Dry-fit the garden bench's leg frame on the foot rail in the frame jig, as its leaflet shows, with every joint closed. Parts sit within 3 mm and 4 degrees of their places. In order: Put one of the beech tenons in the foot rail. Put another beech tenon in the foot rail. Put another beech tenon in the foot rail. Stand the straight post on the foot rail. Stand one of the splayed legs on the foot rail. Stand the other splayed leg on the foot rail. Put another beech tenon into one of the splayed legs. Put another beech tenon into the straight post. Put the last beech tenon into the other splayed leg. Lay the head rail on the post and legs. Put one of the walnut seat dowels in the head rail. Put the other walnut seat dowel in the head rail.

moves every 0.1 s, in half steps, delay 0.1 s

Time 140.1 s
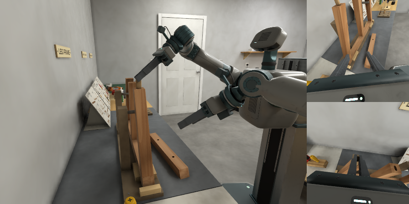C515 R483523423426564482477500597009e558489516 L530560394444564553572506569068e632538307

R504516502
R503516500
R504514502
R503514503
R503514503
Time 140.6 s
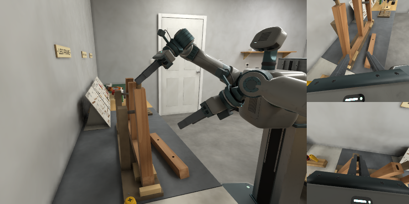C515 R483526423425564482477500597009e557490516 L530560394444564553572506569068e632538307

R503514503500500500517
R503512503
R503506503
hold
hold
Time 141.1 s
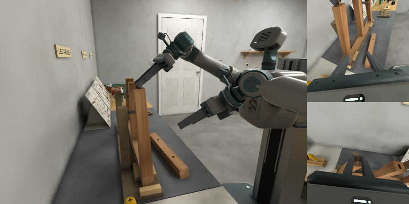C515 R483529423426564482477500597026e556492517 L530560394444564553572506569068e632538307

hold
R517472506e510482502
R533448515
R551434543
R561442574
R555470608
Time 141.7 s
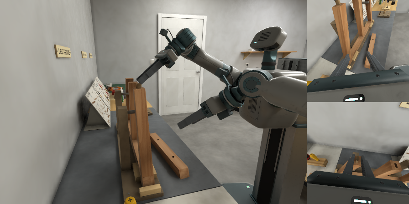C515 R486523424425564482477500597026e558488519 L530560394444564553572506569068e632538307

R543498633499500499508
R527524645
R517540649e503518646
R507550650
R500556649
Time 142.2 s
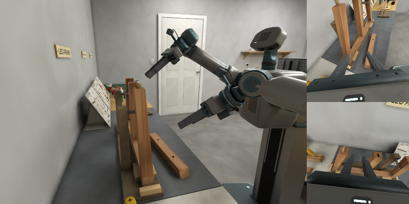C515 R494522447425564482476500597034e559485544 L530560394444564553572506569068e632538307

R494562646
R489564645501500499500e517552632
R486566645e523554629
R486566645e529558627
R487566644e533562623
